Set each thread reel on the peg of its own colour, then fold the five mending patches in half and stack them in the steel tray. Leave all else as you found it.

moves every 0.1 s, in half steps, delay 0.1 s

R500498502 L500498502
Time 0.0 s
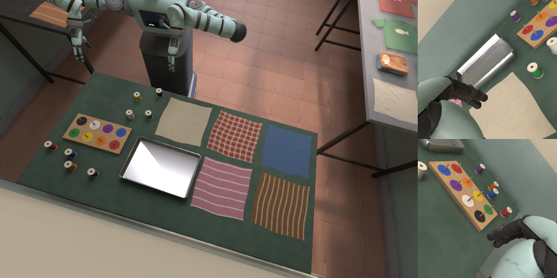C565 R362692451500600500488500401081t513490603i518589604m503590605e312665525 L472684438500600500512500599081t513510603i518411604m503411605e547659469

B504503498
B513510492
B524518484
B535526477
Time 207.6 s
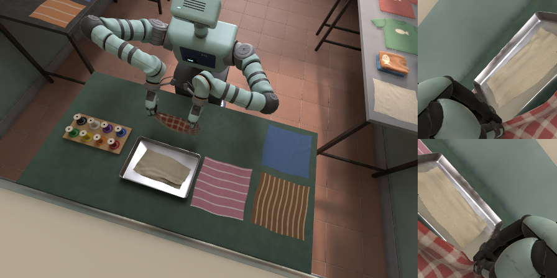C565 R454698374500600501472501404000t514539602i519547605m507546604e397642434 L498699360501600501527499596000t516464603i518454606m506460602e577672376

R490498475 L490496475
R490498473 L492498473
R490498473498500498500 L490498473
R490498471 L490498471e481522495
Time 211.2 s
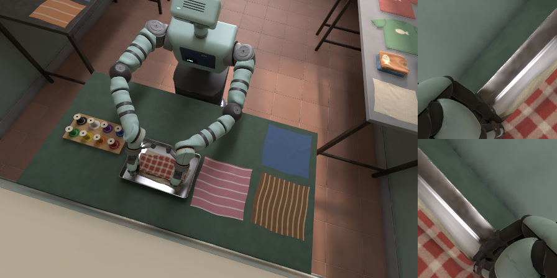C565 R436733316500600500472500404000t514539602i519547605m507546604e418676409 L482733302500600500528500596000t516464603i518454606m506460602e543693377

hold
hold
hold
R501498504 L503498504
R499498504
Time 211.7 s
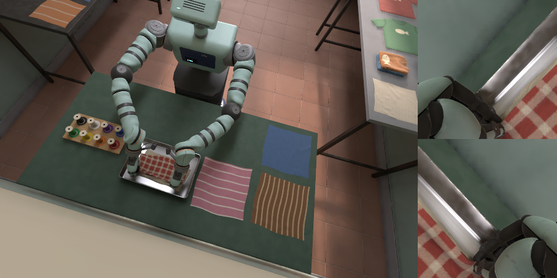C565 R436734315500600500472500404000t514539602i519547605m507546604e419677409 L481734302500600500528500596000t516464603i518454606m506460602e542693377

hold
R499496506
hold
hold
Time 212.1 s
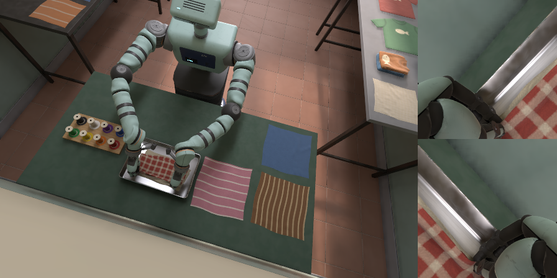C565 R435734316500600500472500404000t514539602i519547605m507546604e418677409 L481734302500600500528500596000t516464603i518454606m506460602e542693377

hold
Rt504526483i497479489m498490494 Lt502469482i498524487m498505497
Rt501509495i498492496m498499498 Lt499487493i499509495m498497500
Rt499487501i499507500m498510500 Lt498509500i500492499m499485502
Rt499479503i499513501m499514501 Lt498518501i500486499m500480503
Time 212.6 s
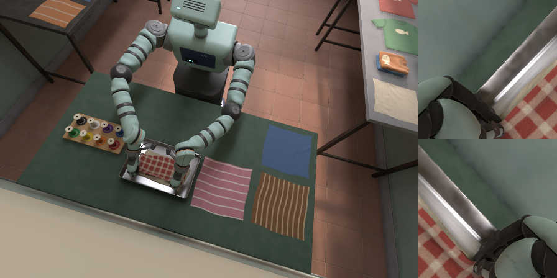C565 R435734316500600500472500404000t514539602i519548605m506547604e418677409 L481734302500600500528500596000t515464603i518453606m504460602e542693377

Rt500477503i499514501m498514501 Lt497521502i500485500m500480503
Rt500487502i500508501m498507501 Lt499513501i500491500m500491501
Rt500496500i500502500m499502500 Lt499504500i500498500
hold
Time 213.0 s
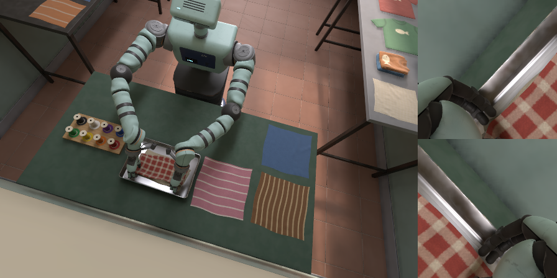C565 R435734316500600500472500404031t513518605i518561605m504561605e418677409 L481734302500600500528500596031t513482604i518439605m504439605e542693377

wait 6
R503494504 L501494506
hold
R501496504
L503496506
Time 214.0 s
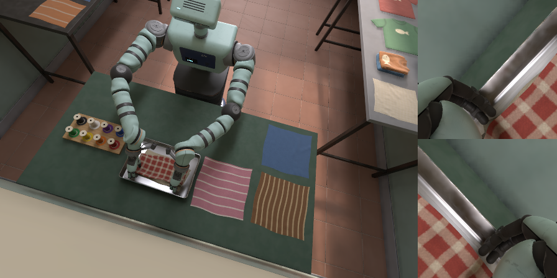C565 R435734316500600500472500404030t513518604i518561605m503561605e418676409 L481734302500600500528500596030t512482604i518440605m504439605e542693377

hold
Lt500501500i500499500
R501490504 L503488504
R501482504t500498500i500502500m500501500 L501480504t500502500i500498500m500498500
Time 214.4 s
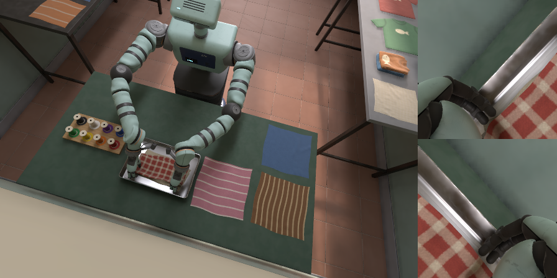C565 R435734316500600500472500404030t513518604i518561605m503561605e418677409 L481734302500600500528500596031t512482604i518439605m504439605e542693377

R501476504 L501474504498502500500
R501472504t500498500i500502500m500502500 L503472504t501503500i500497500m500496500
R501468504498502502500t500497500i500502500m500503500 L503468504
R501466504i500502500 L503466506t500503500i500497500
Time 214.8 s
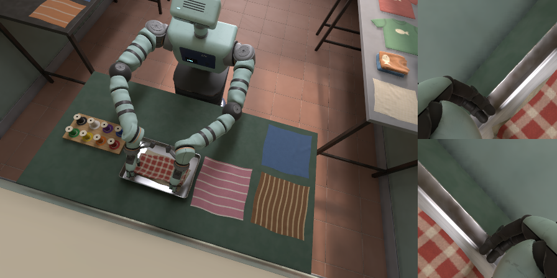C565 R435729316500600500471500404034t513516604i518563605m503563605e418674409 L481729302500600499529501596036t513485604i518437605m504436605e542691376

R503464510498500500500t500495500i500504500m500505500 L506464513498500500500t500504500i500496500m500497500
R507466517498498500500t500498500i500502500m500502500 L509466521496498501500
R508470525498498500500t500494500i500506500m500506500 L512472528t500506500i500495500m500495500
R511474531498496500500t500498500i500502500m500502500 L513476534498498500500t500503500i500498500m500498500
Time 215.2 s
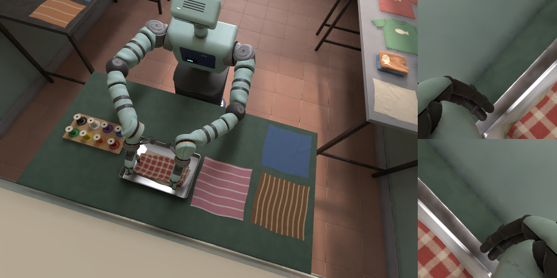C565 R436723318499600498472498404042t513512604i518566605m503567605e416669410 L483722304500600497528503596043t513488604i518433605m504433605e546689375

R511480531498496500500t500494500i500506500m500506500 L513482534498496500500t500505500i500495500m500495500
R510484529498498500500t500498500i500502500m500502500 L513486532t500502500i500498500m500498500
R510488525t500495500i500505500m500505500 L510490529500498500500t500504500i500496500m500495500
R507492521500498500500t500496500m500503500 L508492523
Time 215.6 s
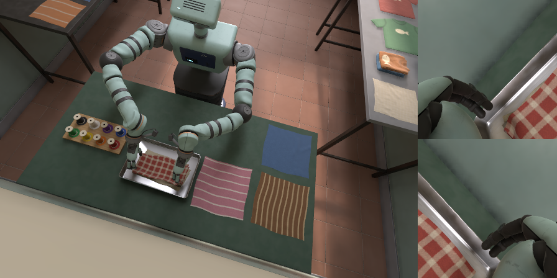C565 R438719324499600496473496404051t513508604i518571606m503572605e410665414 L485719311499600496526504596052t512493604i518428605m504428605e554691375

L504494514
R501496506
hold
R500496502
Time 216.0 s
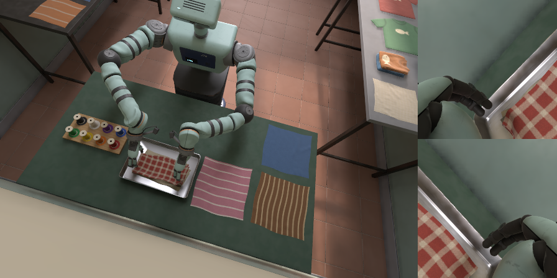C565 R439718325499600496474496403057t512504604i518574606m503574605e409664415 L486718313499600496526504596057t512495604i518426605m504425605e556691375

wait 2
L500496502
R502496500
L500496502
hold
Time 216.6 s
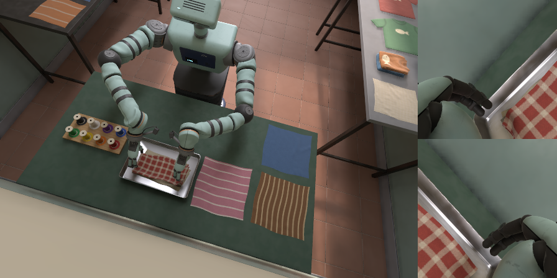C565 R439718325499600496474496403058t512504604i518574606m503574605e409664415 L486718313500600496526504596057t512495604i518426605m504425605e556691375

hold
hold
B500506500
B500516500
B500528499
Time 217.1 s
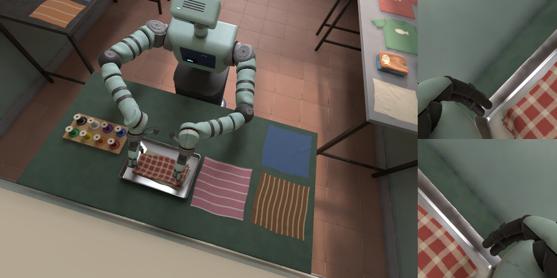C565 R440718325499600496474496403058t512504604i518574606m503574605e410664415 L487718313500600496526504596057t512495604i518426605m504425605e557691374

B500539499
B500548499
B501555499
B501560499
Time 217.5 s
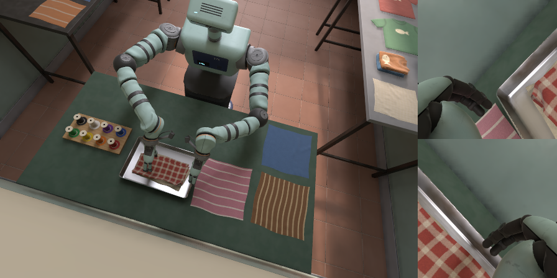C565 R458718320499600496474496404058t512504604i518574606m503574605e426664410 L505718308500600496526504596057t512495604i518426605m504425605e572691370

R500498502 B500563499
B500564499
B500562499
B500559499
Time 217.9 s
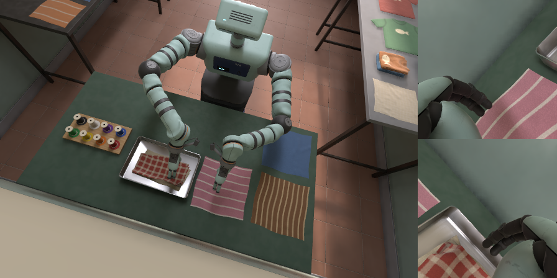C565 R484718313499600496474496404058t512504604i518574606m503574605e452664404 L531718300499600496527504596057t512495604i518426605m504425605e598691363

B500553499
B500545500
B500535500
B500525499
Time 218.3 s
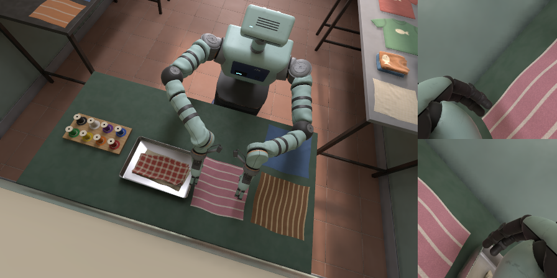C565 R506718307498600496474496404058t512504604i518574606m503574605e475664398 L553718294499600496527504596057t512495604i518426605m504425605e621691356

B500513500
hold
hold
hold
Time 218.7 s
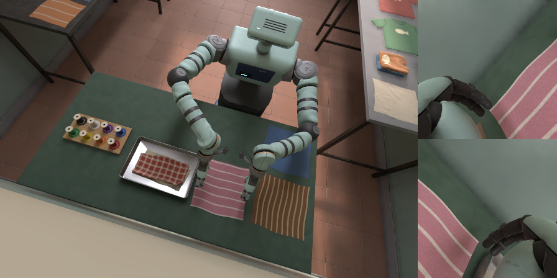C565 R510718306499600496473496404058t512504604i518574606m503574605e481664396 L557718293499600496527504596057t512495604i518426605m504425605e627691354

hold
hold
R502504502 L504506501
R502516502 L503514504
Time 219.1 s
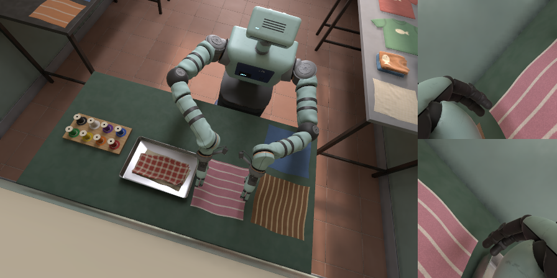C565 R510718306499600496474496404058t512504604i518574606m503574605e481664396 L557718293499600496527504596057t512495604i518426605m504425605e627691354

R502526502 L503524504
R506532501 L506534501
R508540501 L508542501500498502500
R506546501500498500500 L508546501
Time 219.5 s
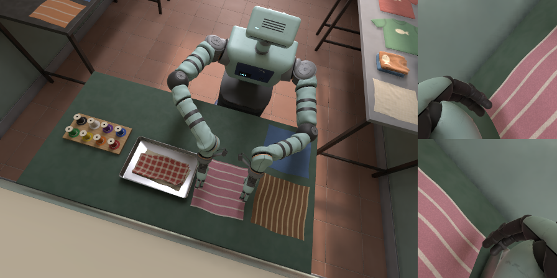C565 R511726305499600496473496404058t512504604i518574606m503574605e482667395 L558725293499600496527504596057t512495604i518426605m504425605e628694355

R506542501 L506542501
R506536501 L504536501
R504526501 L504526501
R503518504 L505518503
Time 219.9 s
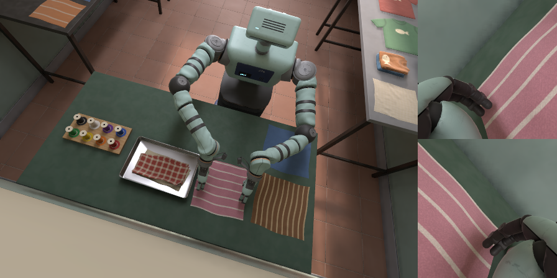C565 R512735305499600496474496403058t512504604i518574606m503574605e483672394 L559735293499600496526504596057t512495604i518426605m504425605e629700356

R503508504 L503508504
hold
hold
hold
R500500502 L500500502
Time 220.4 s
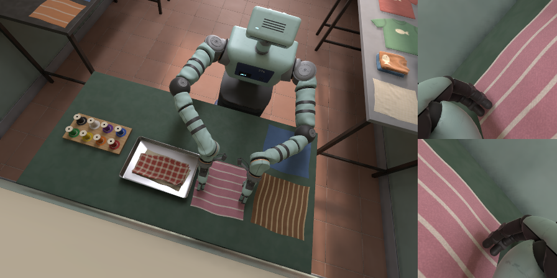C565 R512737305499600496474496403058t512504604i518574606m503574605e483674393 L559737293499600496526504596057t512495604i518426605m504425605e630701357

R500508502 L500506502
R500510502 L500510502
R500506502 L500506502
R501506504 L500506502
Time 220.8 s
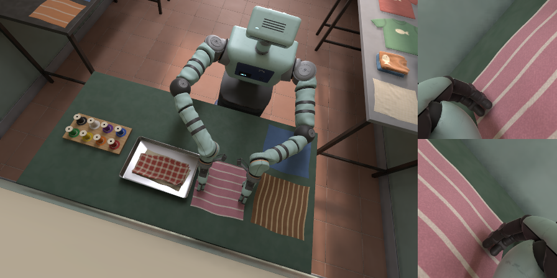C565 R512739305499600496474496403058t512504604i518574606m503574605e484675393 L559739293499600496526504596057t512495604i518426605m504425605e630702357

R498506502
Rt501499500 L502504502t501501500
Lt501502501
R500508502 Lt502502501
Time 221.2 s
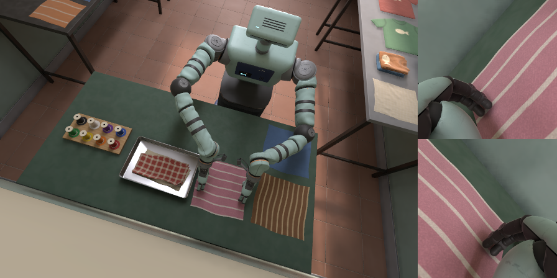C565 R512739305499600497474497403057t513504604i518574606m503574605e484675393 L559739293499600496526504596056t512495604i518426605m504425605e629702357

R500506502 Lt502503501
Rt500502500m500499500 Lt502501500i500501500m500502500
Rt501508500i500496500m500497500
Rt500503500m500496500 Lt501501500i500502501m500501501
R498504500t501514500i500493500m500496500 Lt501491500i499509500m500503500
Rt501503501i500499500m500499500 Lt500499500i500502500m500502500
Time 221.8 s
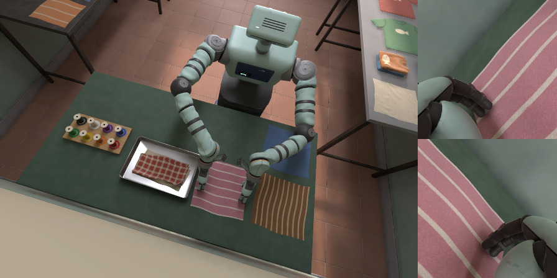C565 R512739305499600497474497403054t512505604i518571606m503572605e484676393 L559739293499600497526504596055t512494605i518427605m504427605e629702357

Lt501491500i500505500m500504500
Rt501504500i500498500m500499500 Lt502480498i500510499m500507499
R500504500t501514499i500491499m500496499 Lt501499500i500501500m500501500
Rt500504500i500499500m500498500 L502504498t501487499i500506499m500504499
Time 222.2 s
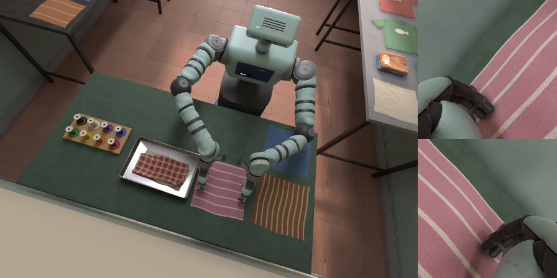C565 R512739305499600497474497403051t513506605i518568606m503570605e484676393 L559739293499600497526503596042t512490605i518437605m504433605e629702357

Rt501513499i500494499m500495499 Lt501500500i500494501m500498501
R498506498t501501500i500502500m500499500 Lt501498500i500501500m500500501
Rt501511499i500494499m500498500 Lt501497500i500496500m500500501
Rt501503500i500499500m500500501 Lt501496500m500501500
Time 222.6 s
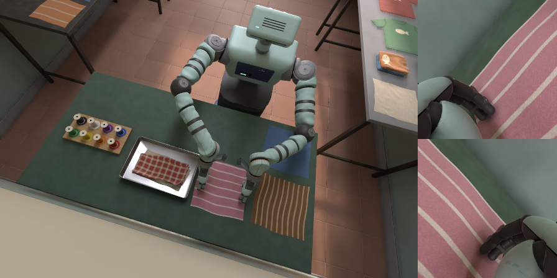C565 R512739305499600497474497403046t512506604i518563605m503566604e484676393 L559739293499600497526504596045t512491605i518435605m504432606e629702357

Rt501515499i500493499m500497500 Lt501495500
Rt500502500i500503500m500499500 Lt501498500i500500501
Rt501514499i500495499m500497499 L502506500t501489499i500507500m500504499
Rt501505500i500501501m500500501 Lt500497500i500502500m500502500
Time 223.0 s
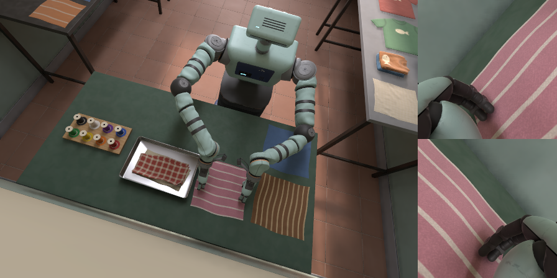C565 R512739305499600497474497403043t512507604i518560604m503564605e484676393 L559739293499600496526504596045t512491604i518433605m504433606e629702357

Rt501517499i499492499m500496499 Lt501491499i500504499m500503499
R498506498t502529495i499487497m500492498 Lt502478497i500511498m500507499
Rt501511500i500498500m500498500 Lt501495500i500502500m500501500
Rt501516498i500496500m500496500 Lt501486498i500507499m500504499
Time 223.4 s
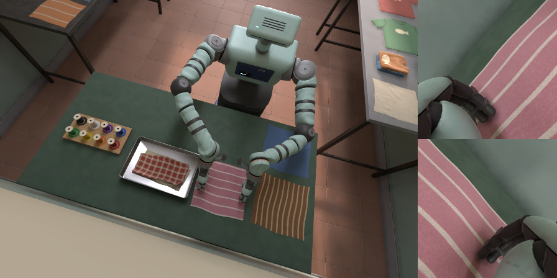C565 R513739306499600497474497403031t512513604i517553603m503560604e484676393 L559739293499600497526504596036t512488604i518441605m504438605e629702357

Rt500496501i501512502m500504501 Lt500499501i500494501m500498501
Rt500499501i500508501m500502501 Lt500497500i500499500m500500501
Rt500498501m500502501 Lt501491499i500503500m500502500
R500508500t500501500i500499500 Lt500495500i500501500m500503500
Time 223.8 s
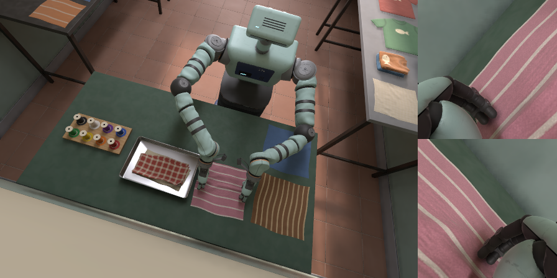C565 R512739305499600497474496403029t513518604i518559605m503561605e484676393 L559739293499600496526504596033t512485605i518441605m504438605e629702357

Rt501511498i500492499m500497499 Lt501487498i500505499m500504499
R498506502t502521495i500486497m500493498 Lt500499500i500497500m500501500
R498504500t503527491i500484495m500491497 Lt501487498i500506499m500503499
Rt503524492i500488496m500492498 Lt500499500i500499501m500501501
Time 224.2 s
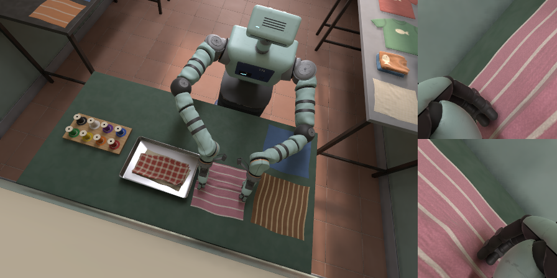C565 R512739306499600497474497403019t513523603i517552604m503558604e484676393 L559739293499600496526504596028t512483604i518445604m504442605e629702357

R500502500t499487504i500510503m500502502 L502504498t501485497i500505499m500503499
R500502502t499482505i500512503m500505503 Lt501498500i500497501m500500501
R500506502t499481504i500514503m500506503 Lt501484497i500506499m500503499
R500510502t499482504i500511503 Lt500498500i500498501m500499501
